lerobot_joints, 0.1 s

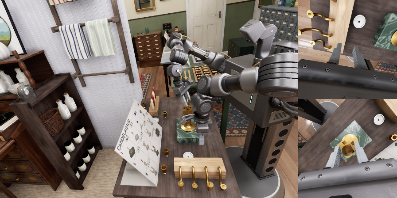R joints 125 21 -106 110 -57 42 -122, 427 -70 237, -22 26 -94, 75 66 0, 37. L joints 134 21 -126 117 -56 28 -17, 465 178 187, 0 0 -100, -32 -95 0, 31. Torso joints 580. Base. Camera 728 692 780, -9 -85 -51, -97 19 -15
{"right_j1.pos": 125.4, "right_j2.pos": 21.5, "right_j3.pos": -106.3, "right_j4.pos": 110.0, "right_j5.pos": -56.5, "right_j6.pos": 42.2, "right_j7.pos": -121.9, "right_grip.pos": 34, "left_j1.pos": 133.9, "left_j2.pos": 21.1, "left_j3.pos": -126.2, "left_j4.pos": 117.2, "left_j5.pos": -55.8, "left_j6.pos": 28.1, "left_j7.pos": -17.1, "left_grip.pos": 28, "t1.pos": 580.5, "forward.pos": 0.0, "left.pos": 0.0, "turn_left.pos": 0.0}

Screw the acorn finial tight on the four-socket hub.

{"right_j1.pos": 125.6, "right_j2.pos": 21.3, "right_j3.pos": -106.5, "right_j4.pos": 110.1, "right_j5.pos": -56.5, "right_j6.pos": 42.1, "right_j7.pos": -122.9, "right_grip.pos": 34, "left_j1.pos": 133.9, "left_j2.pos": 21.2, "left_j3.pos": -126.2, "left_j4.pos": 117.2, "left_j5.pos": -55.8, "left_j6.pos": 28.1, "left_j7.pos": -17.1, "left_grip.pos": 28, "t1.pos": 580.5, "forward.pos": 0.0, "left.pos": 0.0, "turn_left.pos": 0.0}
